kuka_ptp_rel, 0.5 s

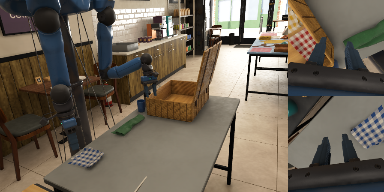R joints 39 -11 124 3 -105 -98, 320 -400 966, 14 -5 -99, -85 50 -14, 29. L joints 8 -16 129 7 -107 135, 350 226 975, 13 -10 -99, -64 -77 -1, 43. Torso joints 797. Base. Camera 997 -924 1451, -49 80 -34, 87 50 -7

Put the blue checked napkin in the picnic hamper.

R: PTP_REL {A1 -0.08, A2 -0.79, A3 0.91, A4 0.01, A5 -0.10, A6 0.09}
L: PTP_REL {A1 -26.03, A2 3.47, A3 -5.09, A4 -4.43, A5 1.44, A6 13.23}
L: GRIP(46.2)
